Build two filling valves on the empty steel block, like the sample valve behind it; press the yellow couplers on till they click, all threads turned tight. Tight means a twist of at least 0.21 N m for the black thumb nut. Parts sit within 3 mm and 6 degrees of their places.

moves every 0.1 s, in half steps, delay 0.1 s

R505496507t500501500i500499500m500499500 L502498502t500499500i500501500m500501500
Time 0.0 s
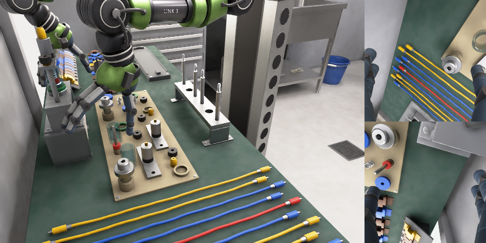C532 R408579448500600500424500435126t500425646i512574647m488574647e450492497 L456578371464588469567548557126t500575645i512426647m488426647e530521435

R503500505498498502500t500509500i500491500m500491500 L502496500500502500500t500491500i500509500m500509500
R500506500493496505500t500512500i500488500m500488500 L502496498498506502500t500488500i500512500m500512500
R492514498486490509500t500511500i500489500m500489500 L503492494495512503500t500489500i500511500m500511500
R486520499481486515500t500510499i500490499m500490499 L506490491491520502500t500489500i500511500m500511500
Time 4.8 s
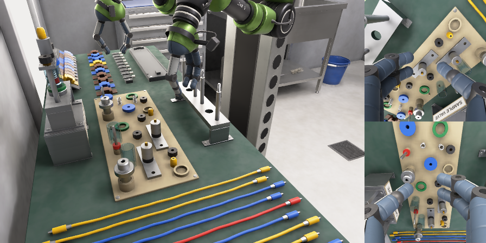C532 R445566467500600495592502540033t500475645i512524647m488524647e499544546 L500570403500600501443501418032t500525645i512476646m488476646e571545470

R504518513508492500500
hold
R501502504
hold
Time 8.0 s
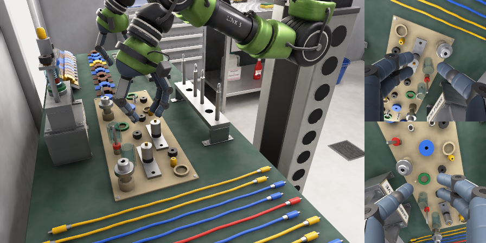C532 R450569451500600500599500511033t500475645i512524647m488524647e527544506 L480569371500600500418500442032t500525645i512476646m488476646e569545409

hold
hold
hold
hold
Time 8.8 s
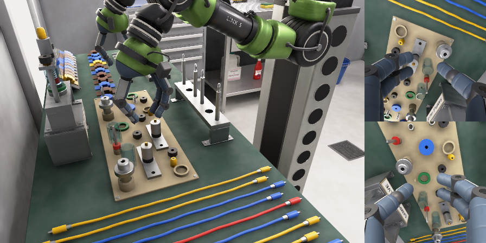C532 R450568450500600500599500511033t500475645i512524647m488524647e527544506 L479569370500600501418501442032t500525645i512476646m488476646e569544409

R502442502e496448497 L502442502e496448499
R504442503e496448497 L504442503e496448499
R502450502e498450500 L502450502e498450500
R502466500e502458502 L502466500e502458500
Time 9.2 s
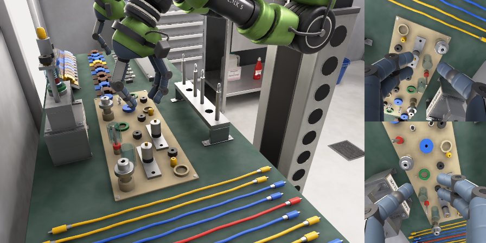C532 R450559450500600500599500511033t500475645i512524647m488524647e527535506 L479559370500600501418500442032t500525645i512476646m488476646e569536409

hold
L502496500
hold
hold
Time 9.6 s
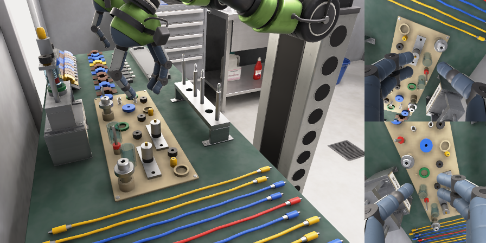C532 R450555450500600500599500511033t500475645i512524647m488524647e527530506 L479555370500600501418501442032t500525645i512476646m488476646e569530409

R502498502
hold
R496506501 L496504501
R484520499 L486518499
R470544496500498500500 L470544496500496500500
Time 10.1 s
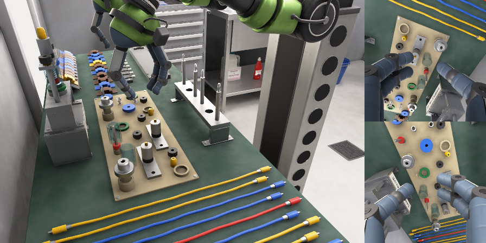C532 R449556450500600500599500511033t500475645i512524647m488524647e527530506 L478556370500600501418500442032t500525645i512476646m488476646e568530409

R458572494500496500500 L459572492500494500500
R453598493500494502500 L453598491500492500500
R451612492500492502500 L451612492500492502500
R456616493500492502500 L456616493498492502500
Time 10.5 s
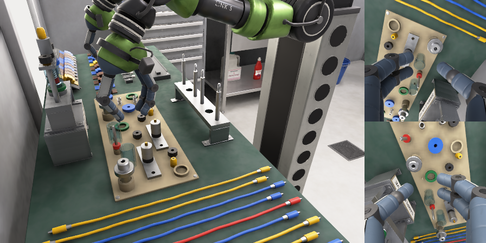C532 R441572448501600501599499514033t500475645i512524647m488524647e524529504 L470572368501600501421501439032t500525645i512476646m488476646e564530408

R464614495498494502500 L464612495498492502500
R476600497498496502500 L476598497500494502500
R486576499 L486576499500496502500
R494548499500498502500 L494548501
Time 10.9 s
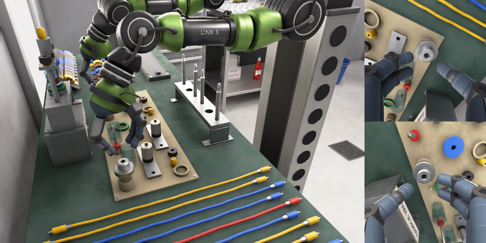C532 R435589447501600500599499517033t500475645i512524647m488524647e522528503 L465589367501600501423501436032t500525645i512476646m488476646e561529407

R500524500 L500524502
hold
hold
hold
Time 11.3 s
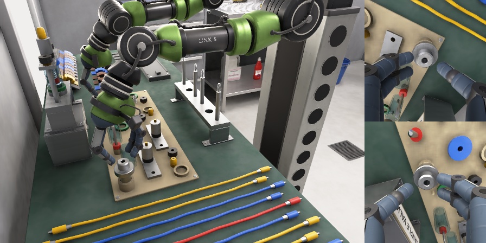C532 R435594447500600500598500518033t500475645i512524647m488524647e521528502 L464594367500600500424500435032t500525645i512476646m488476646e559529406

L502498500
R502506500 L502504498
R502516500 L502516498
R502526500 L502526498
R502528500 L502530500
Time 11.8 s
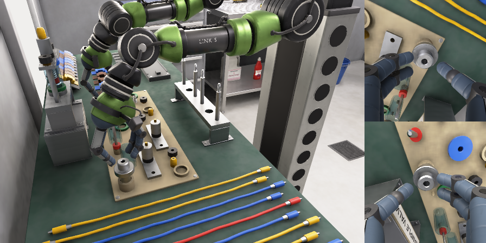C532 R435595447500600500598500518033t500475645i512524647m488524647e521528502 L464595367500600500424500436032t500525645i512476646m488476646e559529406

R502524500t500505500i500494500m500494500 L500524500t500495500i500504500m500504500
R502514500 L500516500
R502506500t500505500 Lt500495500i500504500m500504500
Rt500505500i500494500m500494500 Lt500495500i500504500m500504500
